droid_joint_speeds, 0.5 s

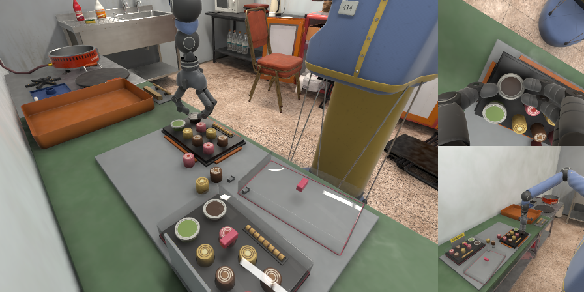R joints 110 44 -125 117 -66 4 39, 671 -266 60, 0 0 -100, -50 87 0, 43, tips 0 -35 159, 15 31 161, -15 30 160. Torso joints 659. Camera 1048 423 490, -46 -66 -60, -81 59 -2

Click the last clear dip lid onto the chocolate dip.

[-0.04, 0.00, -0.01, -0.02, 0.02, -0.03, -0.01, 0.82, 0.000, 0.000, 0.000, 0.000, 0.000, 0.000, 0.000, 0.000, 0.000, 0.000]
